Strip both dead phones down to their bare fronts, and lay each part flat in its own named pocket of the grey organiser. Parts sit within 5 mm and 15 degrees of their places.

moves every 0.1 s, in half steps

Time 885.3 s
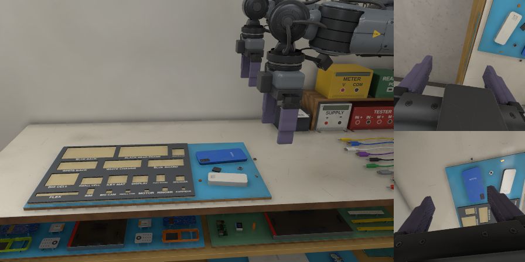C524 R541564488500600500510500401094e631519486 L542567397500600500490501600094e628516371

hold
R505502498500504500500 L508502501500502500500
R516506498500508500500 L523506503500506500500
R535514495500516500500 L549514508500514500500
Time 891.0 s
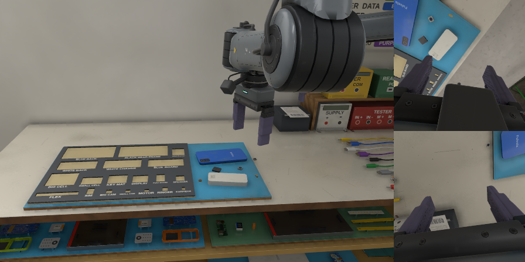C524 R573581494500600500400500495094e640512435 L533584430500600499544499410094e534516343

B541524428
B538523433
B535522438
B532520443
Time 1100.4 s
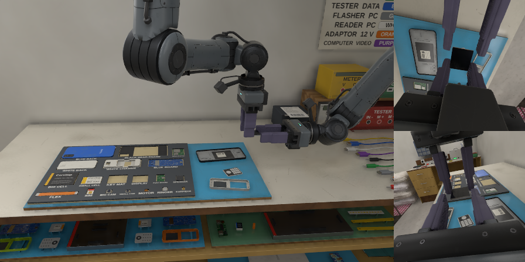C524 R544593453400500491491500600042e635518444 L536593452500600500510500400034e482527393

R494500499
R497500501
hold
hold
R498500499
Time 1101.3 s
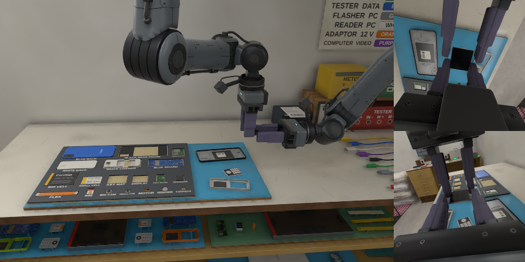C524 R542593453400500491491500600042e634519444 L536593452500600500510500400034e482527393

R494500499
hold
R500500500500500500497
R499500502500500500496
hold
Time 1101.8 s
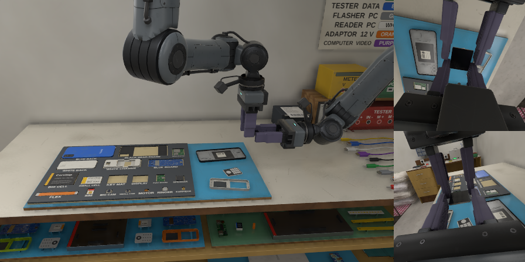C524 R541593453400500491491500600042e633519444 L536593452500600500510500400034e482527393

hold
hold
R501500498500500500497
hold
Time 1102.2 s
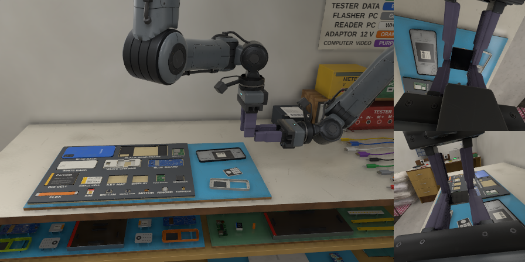C524 R541593453400500491491500600035e633519444 L536593452500600500510500400034e482527393

R500500500500500500497
hold
L500500500
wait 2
L500500500500500500510
L500500500500500500509
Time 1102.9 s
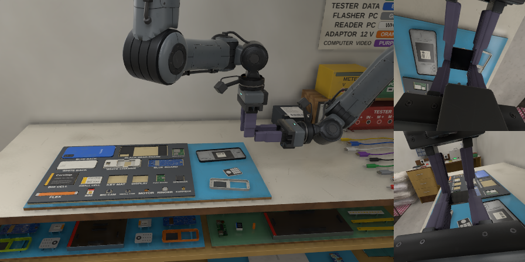C524 R541593453400500491491500600033e633519444 L536593452500600500510500400034e482527393

hold
hold
hold
hold
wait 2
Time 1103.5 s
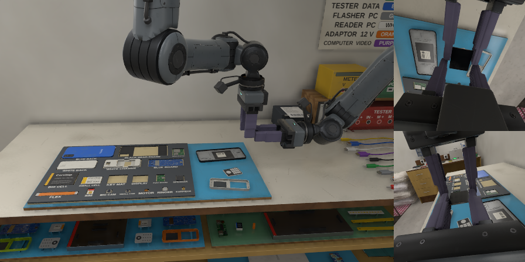C524 R541593453400500491491500600033e633519444 L536593452500600500510500400043e482527393

R500500500510500502500
R500500500527500503500
R500500500548500505500
R501500498571500506500
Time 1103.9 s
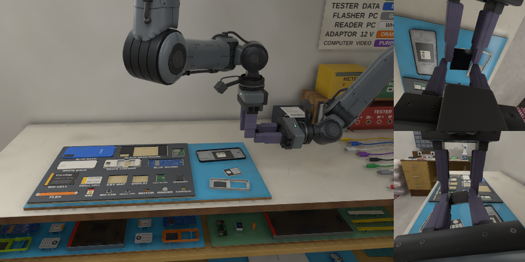C524 R541593453400500491491473596033e634519445 L536593452500600500510500400043e482527393

R500500500590500508500
R500500500600500510500
R500500500604500512500
R500500500604500512500
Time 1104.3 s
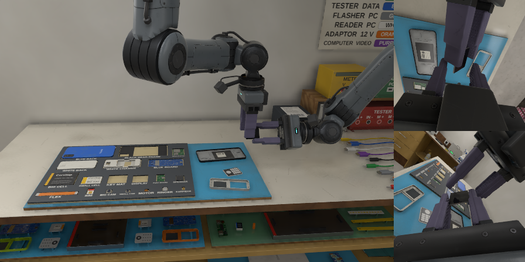C524 R541593453400499490496414550033e638517448 L536593452500600500510500400043e482527393

R500500500605500510500
R500500500605502510500
R500500500605502510500
R500500500605500510500
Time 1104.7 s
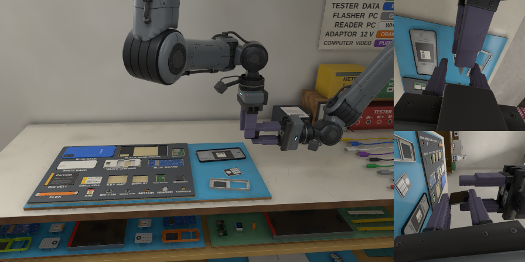C524 R541593453400500490503404473033e640516452 L536593452500600500510500400043e482527393

R500500500605500510500
R500500500605500510500
R501500498602500511500
R500500500602500511500
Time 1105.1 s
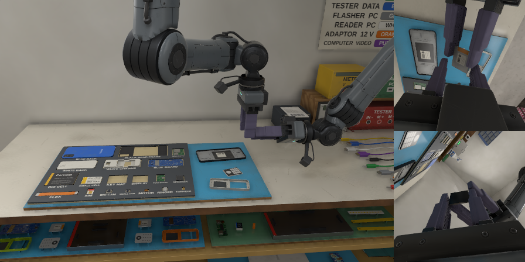C524 R541593453401499490509452413033e641515457 L536593452500600500510500400043e482527393

R500500500592502509500
R500500500577502509500
R500500500552500505500
R499500502523500501500
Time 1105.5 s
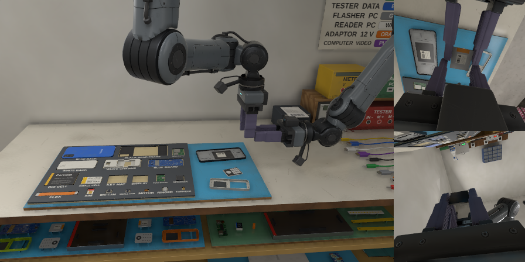C524 R541593453400500490510500400033e641515460 L536593452500600500510500400043e482527393

hold
hold
L500502500
L500504500502500501497
hold
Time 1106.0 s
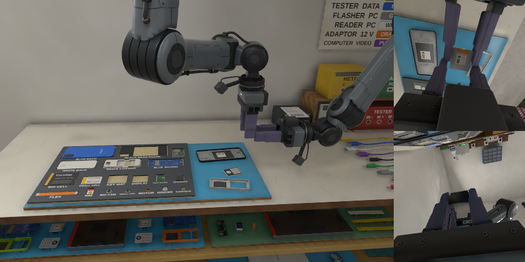C524 R541593453400500490510500400033e642515460 L537593452500600501510501401043e481527394

hold
hold
L500500500500500500497
hold
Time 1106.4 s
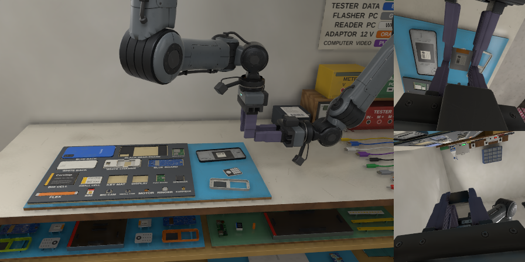C524 R541593453400500490510500400033e642515460 L536594452500600501510501401037e480527394

L500500500500500500497
hold
L500500500500500500497
hold
hold
L500500500500500500496
L500500500500500500508
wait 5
R500500500500500500508
hold
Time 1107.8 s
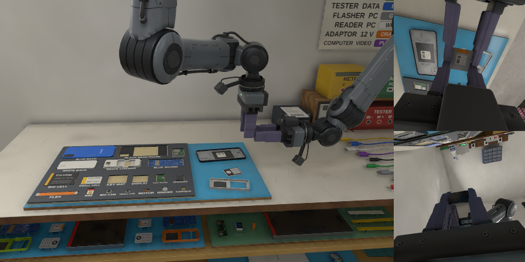C524 R541593453400500490510500400033e642515460 L536594452500600501510501401034e480527394

hold
hold
hold
hold
R506500501
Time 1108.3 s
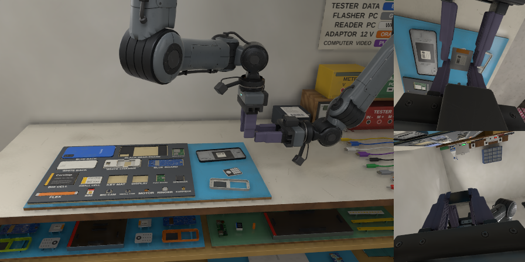C524 R541593453400500490510500400041e642515460 L536594452500600501510501401034e480527394

R514500502
R530500502
R544500504
R546500504 L492504499
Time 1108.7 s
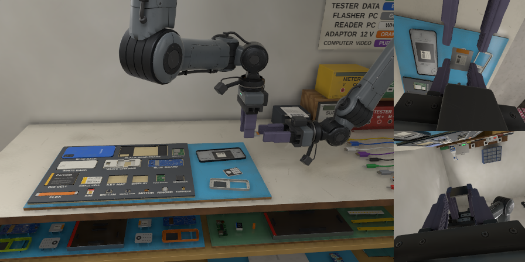C524 R548593454400500490510500400041e644513460 L536594452500600501510501401034e480527394

R535500504 L477508497
R519500502491500501500 L452514490
R506500501475500498500 L426522486e431488493
R500500500450500494500 L406530480
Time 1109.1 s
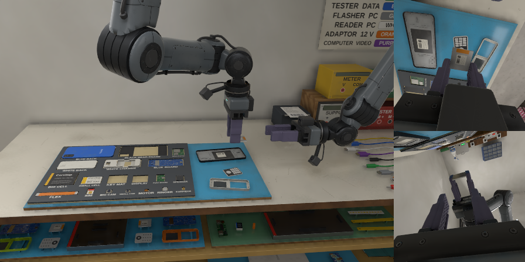C524 R552593454400500490510486401041e647511460 L524598450499600501510501401034e471526392

R499500502427500493500 L398534480
R500500500410500492500e499502491 L396534478499500497500
R500500500402500491500 L395532477
R498500499397500491500 L395532477
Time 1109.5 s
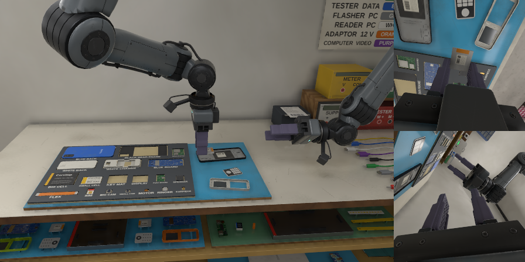C524 R552593454400500491507426433041e647512458 L501605445500600501510501401034e450518389

R499500497395500490500 L396534480
R500500500395498490500 L396534478
R502500501395498490500 L396532480
R499500502396500488500 L396532478
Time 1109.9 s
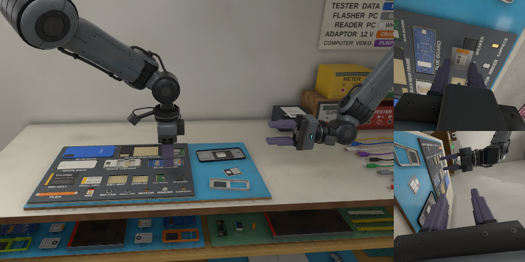C524 R552593454400500490500400507041e645513453 L478612440501600500510500401034e436509384

R500500500396500488500 L396534478
R501500498395498490500 L406532480
R500500500395500490500 L422530484501502498500
R499500502397500491500 L447524491
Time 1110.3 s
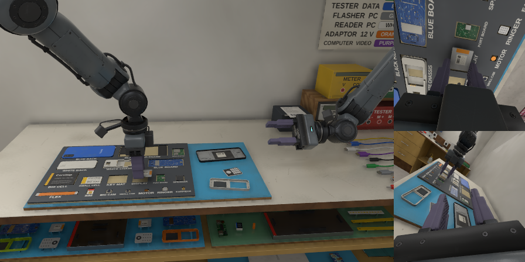C524 R552593454400500491493436576041e642515449 L459619436501600501509500400034e430503381

R501500498397500491500 L475518494500500500500
R499500502408500491500 L494512498
R500500500423498493500e489504495
R500500500448498495500
